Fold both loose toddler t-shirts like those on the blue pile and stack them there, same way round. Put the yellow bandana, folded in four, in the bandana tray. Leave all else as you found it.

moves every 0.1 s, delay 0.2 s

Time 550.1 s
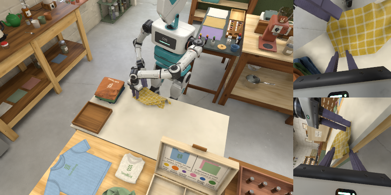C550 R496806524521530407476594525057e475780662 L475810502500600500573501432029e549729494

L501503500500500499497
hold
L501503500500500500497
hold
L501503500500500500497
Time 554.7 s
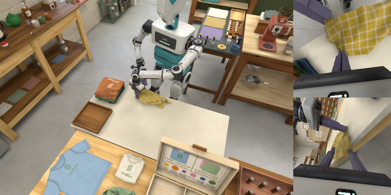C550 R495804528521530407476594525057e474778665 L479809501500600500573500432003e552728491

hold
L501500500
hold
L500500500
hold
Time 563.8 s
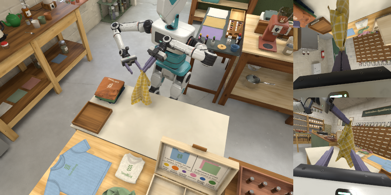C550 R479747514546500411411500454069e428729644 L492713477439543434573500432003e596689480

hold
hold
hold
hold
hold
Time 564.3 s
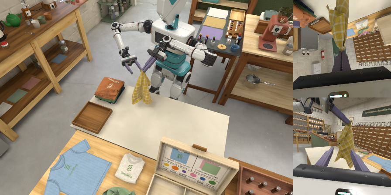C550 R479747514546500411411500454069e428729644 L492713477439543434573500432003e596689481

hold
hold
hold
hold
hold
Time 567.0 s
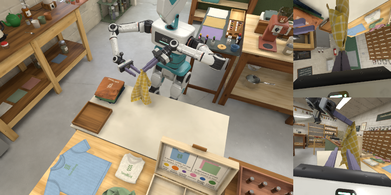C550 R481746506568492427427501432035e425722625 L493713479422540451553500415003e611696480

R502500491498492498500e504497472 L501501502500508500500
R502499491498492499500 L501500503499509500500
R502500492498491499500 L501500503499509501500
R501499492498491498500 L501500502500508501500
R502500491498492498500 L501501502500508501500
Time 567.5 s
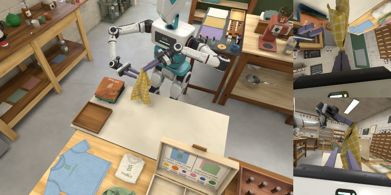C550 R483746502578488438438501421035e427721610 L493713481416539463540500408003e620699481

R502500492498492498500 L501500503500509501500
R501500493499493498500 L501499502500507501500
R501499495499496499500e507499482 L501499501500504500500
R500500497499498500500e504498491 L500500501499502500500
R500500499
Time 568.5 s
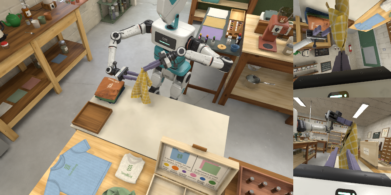C550 R484746497587483454453500412035e433723594 L494713482410537477524500403003e627703483

hold
hold
hold
hold
hold
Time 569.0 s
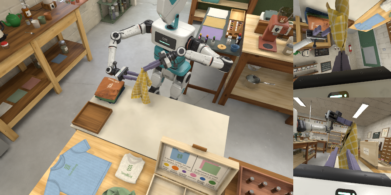C550 R484746497587483454453500412035e433723594 L494713482410537477524500403003e627703483

hold
R501499501501501499500
R503498501502502499500
R504498501504503498500
R505497502505504498500
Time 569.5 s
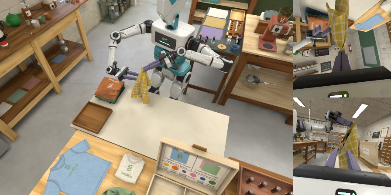C550 R484746497586482453452501412035e432723595 L494713482410537477524500403003e627703483

R506497502505505497500
R506497502505505497500
R506498501505505497500
R506497500505505497500
R506497500506505497500
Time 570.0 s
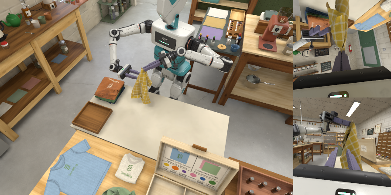C550 R487744498582483445446510416035e430721601 L494713482410537477524500403003e627703483

R506498500506505498500
R506499499505505498500
R505498498504504498500
R506499497503502498500
R507498496501501499500
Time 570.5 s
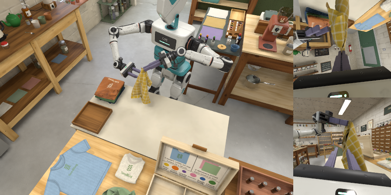C550 R490743497575486435438522424035e428719607 L494713482410537477524500403003e627703483

R507499496
R506499495
R505499494
R505499494
R504499495
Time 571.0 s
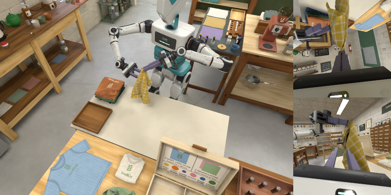C550 R494742495574486434438524426035e428719606 L494713482410537477525500403003e627703483

R502500496
R500500497
hold
hold
hold
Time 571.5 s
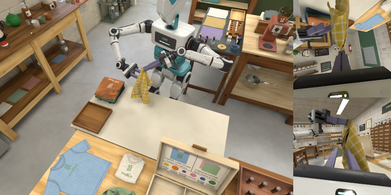C550 R495742493574486434438524426035e429720604 L494713482410537477524500403003e627703483

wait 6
R502500500
R503500499
R505500498
R506499497
R507499496
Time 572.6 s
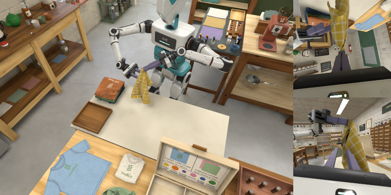C550 R496742493574486434438524426035e429720603 L494713482410537477524500403003e627703483

R507499496
R506499496
R506499496
R506499496
R506499496
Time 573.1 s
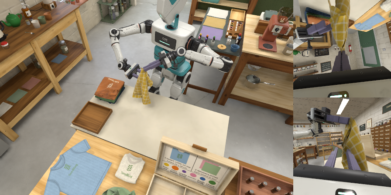C550 R499741491574486434438524426035e430720601 L494713482410537477525500403003e627703483

R506499495
R505499495
R505500495
R505500495
R504499496
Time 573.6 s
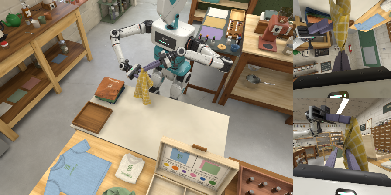C550 R502741488574486434438524426035e431721598 L494713482410537477525500403003e627703483

R503499497
hold
hold
hold
hold
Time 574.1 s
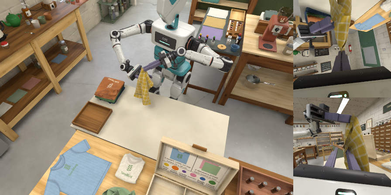C550 R504741486574486434438524426035e431721597 L494713482410537477524500403003e627703483

hold
hold
hold
hold
hold
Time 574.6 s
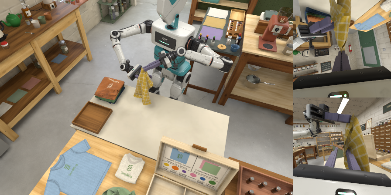C550 R504741486574486434438524426035e431721597 L494713482410537477524500403003e627703483

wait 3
R501500502
R502500503
R503501504
R504501505
R505501504
R506501502
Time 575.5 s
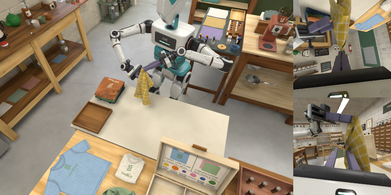C550 R505741487574486434438524426035e431722597 L494713482410537477524500403003e627703483

R506501499
R507501498
R507500497
R506500497
R504500497
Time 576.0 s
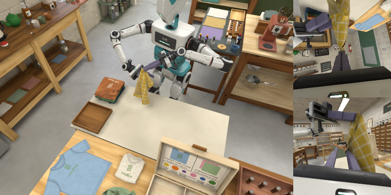C550 R508741488574486434438524426035e431723597 L494713482410537477525500403003e627703483

R503500497
hold
hold
hold
hold
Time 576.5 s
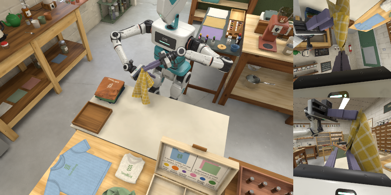C550 R510741487574486434438524426035e432724596 L494713482410537477524500403003e627703483

hold
hold
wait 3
R499501499
R498501497
R497501496
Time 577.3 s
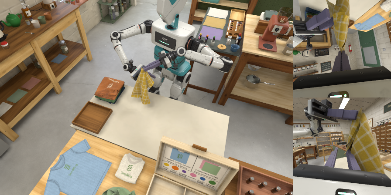C550 R510741487573486434438524426035e432724596 L494713482410537477524500403003e627703483

R496501495
R495501494
R494501494
R496501495
R497501497
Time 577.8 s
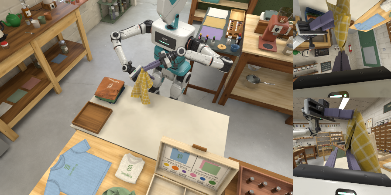C550 R508742484574486434438524426035e433723594 L494713482410537477525500403003e627703483

R499501498
hold
hold
hold
hold
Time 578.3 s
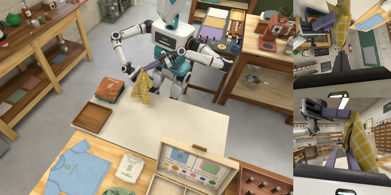C550 R507742483574486434438524426035e433723593 L494713482410537477524500403003e627703483

hold
hold
R500500500500500500494
hold
hold
hold
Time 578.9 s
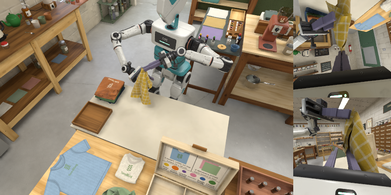C550 R507742483574486434438524426035e433723593 L494713482410537477524500403003e627703483

R500500500500500500494
hold
R500500500500500500494
hold
R500500500500500500494
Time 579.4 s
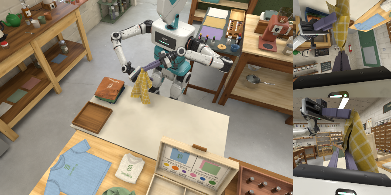C550 R507742483574486434438524426023e433723593 L494713482410537477524500403003e627703483

hold
R500500500500500500496
hold
R500500500500500500497
hold
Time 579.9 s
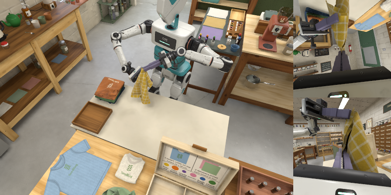C550 R507742483574486434438524426005e433723593 L494713482410537477524500403003e627703483

hold
hold
hold
R500500500500500500504
hold
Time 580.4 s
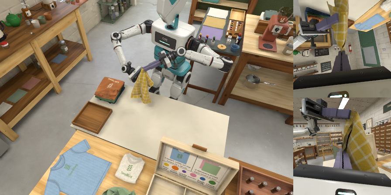C550 R507742483574486434438524426002e433723593 L494713482410537477524500403003e627703483

hold
hold
hold
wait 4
R496500503500502501500 L500499500503499500500
R493500507500504503500 L500499501505497501500
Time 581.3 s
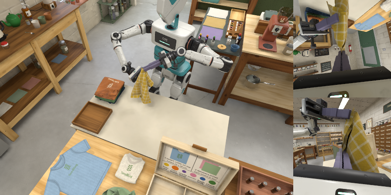C550 R507742483574486434438524426002e433723593 L494713482410537477524500403003e627703483

R489500510499507504500 L499498501508495501500
R486499512498509504500 L498498501510494501500
R484498513499510504500 L498498501511493501500
R484497512499510505500 L498497501512493502500
R484497512498510505500 L498497501512493502500
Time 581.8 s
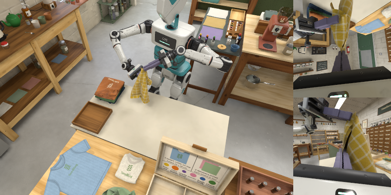C550 R503742486568488428431520431002e430725601 L494713482411539476530509405003e625702482

R484497512498510505500 L498497500512492501500
R484497511499510506500 L498496500512492501500
R484497510499510507500 L498496500512492502500e493492500
R485497509500509510500 L499496499512492502500
R487497509501508512500 L499495499511493502500
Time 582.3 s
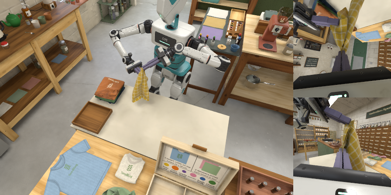C550 R494740493553493415416510447002e427732617 L492711483414543473543533416003e620700481

R487496509501507512500 L499495499511493502500
R485496509501508512500 L499495499511492502500
R485494508502508513500 L499495499511492502500
R485492507502508512500 L499495498511492502500
R485491506501509512500 L499495498511492502500
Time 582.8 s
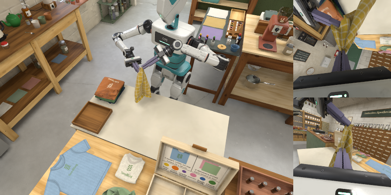C550 R487737498540503408409491460002e431746628 L491710483417547471552552432003e617697480

R485491506501509512500 L499495498511492502500
R485490506502508512500 L499495498511492502500
R486490505503506513500 L499495498512492501500
R487490504504504513500 L500495498512492501500
R487491503506503513500 L500495498511492502500
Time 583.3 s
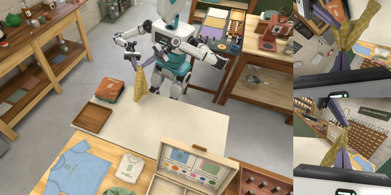C550 R479731501524513404409470473002e431747630 L490709484419551471559566453003e613695480

R487490503507503513500e491472494 L500495498511492502500
R486489503507502513500e492472495 L500496498511492502500
R487488503507502513500e494474492 L499496498512492501500
R487487502507502513500e495476491 L499496498512492501500
R487487502507503513500e496478489 L500496498511492501500
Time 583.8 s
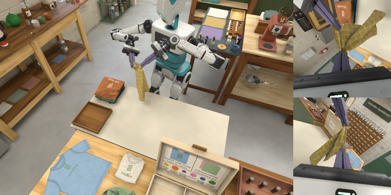C550 R473725503514527405417450473002e427734627 L489707484422555471561576478003e609694480

R488486502506502513500e498477489 L500497498511492502500
R489485501506502512500 L500497498512492502500
R490485501507501511500 L500497498512492501500
R491485501508499509500 L500497498512492501500
R492484500508498507500 L500497498512492501500
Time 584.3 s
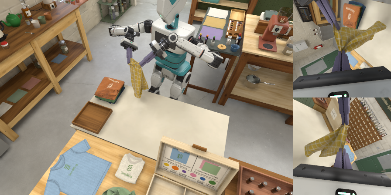C550 R467717504503540408431435469002e425722621 L488705484424559474560580505003e606692480

R492482500508498506500 L500498499512492501500
R493482500508497506500 L499498499512491501500
R493481500508497506500 L499498499513491501500
R493481500508497506500 L500498499513492501500
R494480499508497506500 L500498498512492501500
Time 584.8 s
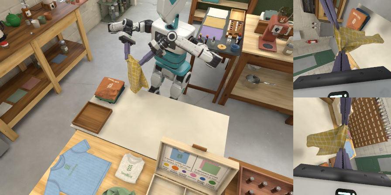C550 R464709504501554416442431456002e426711614 L487704485426563477555577532003e603690480

R495481499507497506500 L500498498511492501500
R495484500505498504500 L500499498509494501500
R496487500504499503500 L500500498507495500500
R497491500
hold
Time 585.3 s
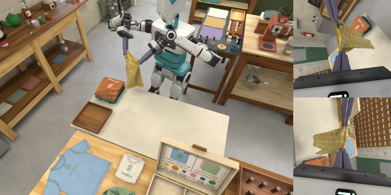C550 R462701504500564423453432444002e429701606 L486702485427565481548570553003e601690480

hold
hold
hold
hold
hold
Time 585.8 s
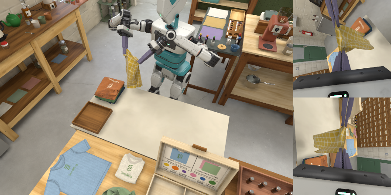C550 R461699504499567425454433441002e430699605 L486701485427566482546567558003e600690480

hold
hold
hold
hold
hold
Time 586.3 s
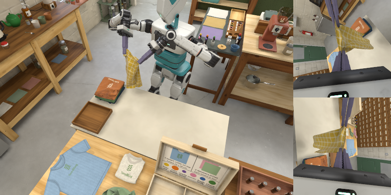C550 R461699504499567425454433441002e430699605 L486702485427566482546567558003e600690480

hold
hold
hold
hold
hold
hold
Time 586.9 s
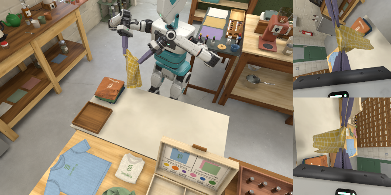C550 R461699504499567425454433441002e430699605 L486702485427566482546567558003e600690480

hold
R498497499500502501500 L502503497499498498500
R498497499501503502500 L503503497499497497500
R498498500503504502500 L502503497498496495500
R498498500504506503500 L502502497497495494500e492486506
R498498500504506504500 L502502497496494494500
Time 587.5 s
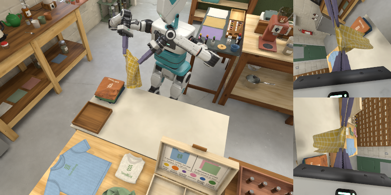C550 R461698504497567426455433441002e430698604 L486702485428567480546567558003e600689480

R498498500504506504500 L502502497496494494500
R498498500504506504500 L502502497497495494500
R498497499504506504500 L502502498497495494500
R499497499503505503500 L502502498497495495500
R499498500502504502500 L502501498498496496500
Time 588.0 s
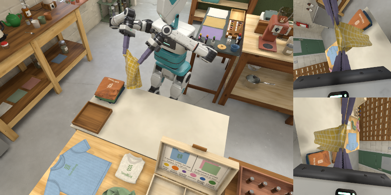C550 R461699504486573433454435439002e434692599 L486702485437572471547565559003e595682483

L501502498499498497500
hold
R499498499
hold
hold
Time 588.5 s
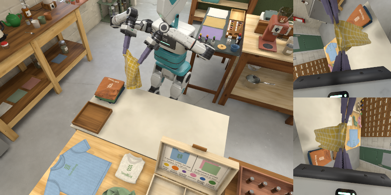C550 R461698504480575437453436439002e436689597 L486702485442574466547565560003e591679485

hold
hold
hold
hold
hold
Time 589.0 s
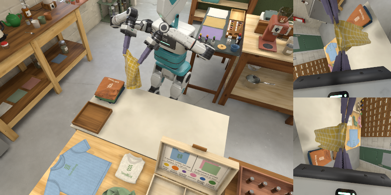C550 R461698504480575437453436439002e436689597 L486702485442574466547565560003e591679485

hold
R500496499 L501498499
R500494498 L500494499500500500500
R500495498499500499500 L500495500
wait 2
R500499500
hold
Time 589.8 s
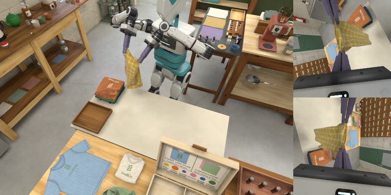C550 R461697504481574436453436440002e436689597 L486700485442574466547565560003e591679485

hold
hold
R501499500
hold
hold
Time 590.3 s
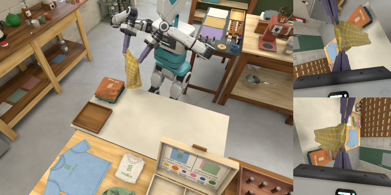C550 R461697504481574436453436440002e436689597 L486700485442574466547565560003e591679485

hold
B500500499
B501500495
B501500487
B502500478
R499500501 L499500500500500499500 B502500469
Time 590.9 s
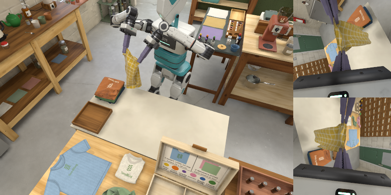C550 R460696505480574436452436440002e436689597 L485700485442574467548565560003e590679485

B503500461
R499500501 B504500454
R499500501 L500500501 B504500447
B504500441
B505499435
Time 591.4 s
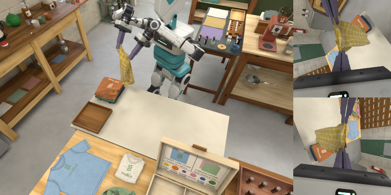C550 R446697519471574440444436448002e436689612 L468700495438574475556564552003e574679481

B505499430
R499500501500501500500 L499500500 B505500426
B506500423
L500500500 B506500421
B506499419
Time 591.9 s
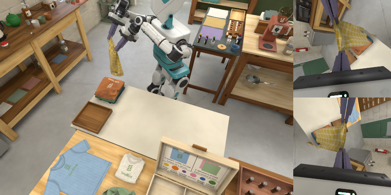C550 R427697549456574449432436465002e441689640 L442700521434575492568564536003e541678479

B506499418
B506500419
B506500420
B506500422
B505499425
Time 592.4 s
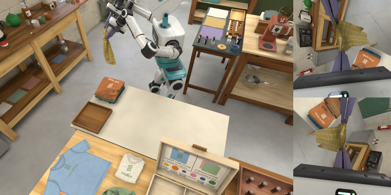C550 R415697589443574465425436487002e456689672 L420700558435575513576564513003e503678487

B505499429
B505500434
B505500440
L500500498 B504500446
R500500499 B503500452
